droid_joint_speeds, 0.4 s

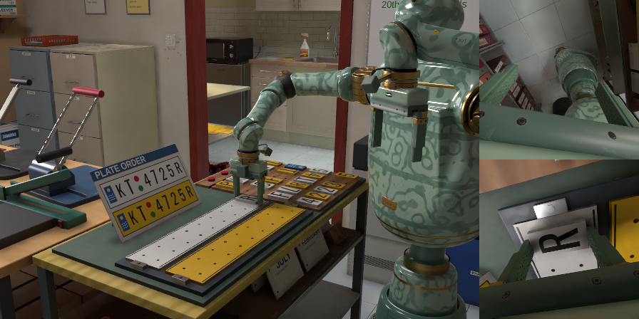R joints 88 69 -107 110 -124 81 166, 403 -360 48, 0 1 -100, -56 83 0, 75. L joints 139 59 -107 119 160 -121 100, 364 266 357, 0 0 -100, 0 -100 0, 110. Torso joints 372. Base. Camera 1031 1072 629, -37 -89 -28, -92 39 -1

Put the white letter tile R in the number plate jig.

[-0.05, -0.02, 0.00, -0.05, 0.00, -0.06, 0.01, 0.41, 0.00, -0.01, 0.00, -0.01, 0.00, 0.00, 0.00, 0.00, -0.001, 0.000, 0.000, 0.000]
